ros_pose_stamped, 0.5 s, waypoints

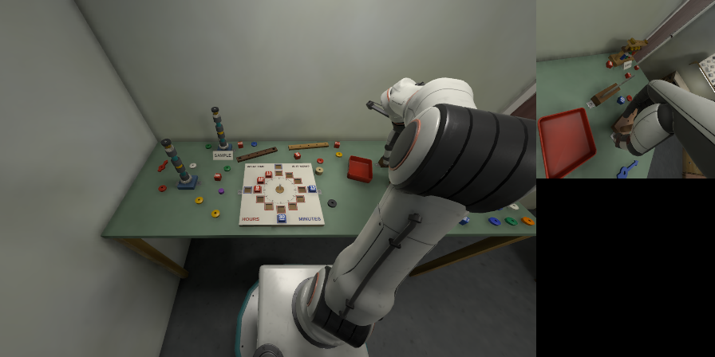R 540 -353 904, -17 -3 -98, 31 -95 -3, 24, tips 21 34 176, 22 99 178, 9 61 105, -14 57 93, -31 56 84. Base. Head 0 50. Camera 18 155 1410, 64 0 -77, 0 -100 0
pose: {position: {x: 0.5398, y: -0.3534, z: 0.9041}, orientation: {x: 0.984, y: 0.158, z: -0.087, w: 0.000}}
gripper: {position: 0.0245}
thumb: {thumb_x: 0.0213, thumb_y: 0.0343, thumb_z: 0.1765}
index: {index_x: 0.0216, index_y: 0.0989, index_z: 0.1781}
middle: {middle_x: 0.0089, middle_y: 0.0614, middle_z: 0.1050}
ring: {ring_x: -0.0140, ring_y: 0.0569, ring_z: 0.0934}
little: {little_x: -0.0306, little_y: 0.0557, little_z: 0.0844}
base: {forward: 0.0000, left: 0.0000, turn_left: 0.000}
head: {pan: -0.001, tilt: 0.873}

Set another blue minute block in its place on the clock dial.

pose: {position: {x: 0.5684, y: -0.4830, z: 0.8639}, orientation: {x: 0.976, y: 0.219, z: -0.011, w: 0.000}}
gripper: {position: 0.0242}
thumb: {thumb_x: 0.0215, thumb_y: 0.0340, thumb_z: 0.1764}
index: {index_x: 0.0210, index_y: 0.0987, index_z: 0.1779}
middle: {middle_x: 0.0086, middle_y: 0.0613, middle_z: 0.1052}
ring: {ring_x: -0.0140, ring_y: 0.0568, ring_z: 0.0934}
little: {little_x: -0.0303, little_y: 0.0557, little_z: 0.0842}
base: {forward: 0.0000, left: -0.0002, turn_left: 0.000}
head: {pan: 0.002, tilt: 0.874}
